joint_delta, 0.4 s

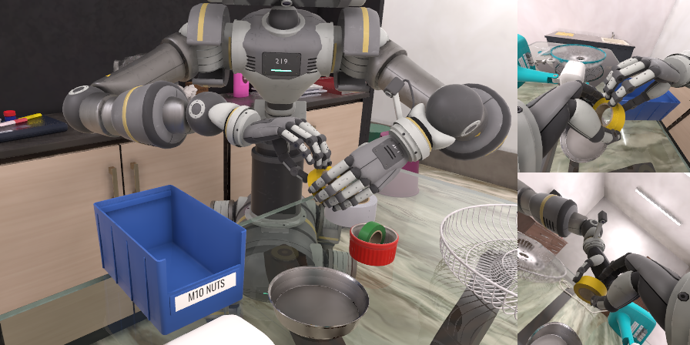R joints 94 40 -72 111 -132 18 -156, 682 58 217, 36 61 -71, 35 62 70, 30, tips 12 18 104, 17 61 105, 3 61 105, -11 62 102, -23 63 92. L joints 86 41 -45 91 100 -67 20, 691 81 198, -41 -61 -68, -84 53 4, 55, tips 13 -6 105, 17 -73 105, 3 -73 105, -10 -69 102, -23 -70 92. Torso joints 135. Camera 1305 8 432, -94 -5 -34, -6 100 3

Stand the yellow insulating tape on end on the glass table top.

R534557503554543511506505t500498501i500502500m500503500r500502500l501502500 L472532486586453515482486t500483499i500511499m500506499r500500500l500499500
